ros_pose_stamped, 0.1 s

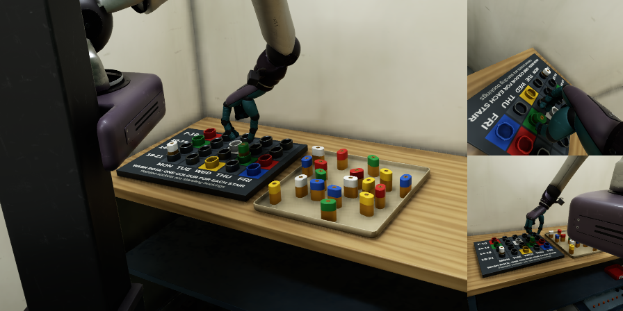R 521 -145 96, 0 0 -100, 28 96 0, 29, tips 15 24 124, 24 69 125, 7 68 125, -10 41 61, -22 40 55. Camera -842 -457 629, 90 22 -39, 20 -98 -9
pose: {position: {x: 0.5214, y: -0.1454, z: 0.0965}, orientation: {x: -0.140, y: -0.990, z: 0.000, w: 0.001}}
gripper: {position: 0.0294}
thumb: {thumb_x: 0.0146, thumb_y: 0.0243, thumb_z: 0.1243}
index: {index_x: 0.0243, index_y: 0.0690, index_z: 0.1254}
middle: {middle_x: 0.0068, middle_y: 0.0685, middle_z: 0.1250}
ring: {ring_x: -0.0099, ring_y: 0.0415, ring_z: 0.0606}
little: {little_x: -0.0221, little_y: 0.0402, little_z: 0.0549}

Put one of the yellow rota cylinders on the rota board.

pose: {position: {x: 0.4714, y: -0.1733, z: 0.1118}, orientation: {x: -0.156, y: -0.988, z: 0.000, w: 0.001}}
gripper: {position: 0.0288}
thumb: {thumb_x: 0.0146, thumb_y: 0.0252, thumb_z: 0.1242}
index: {index_x: 0.0233, index_y: 0.0687, index_z: 0.1252}
middle: {middle_x: 0.0068, middle_y: 0.0687, middle_z: 0.1249}
ring: {ring_x: -0.0099, ring_y: 0.0392, ring_z: 0.0635}
little: {little_x: -0.0210, little_y: 0.0388, little_z: 0.0584}
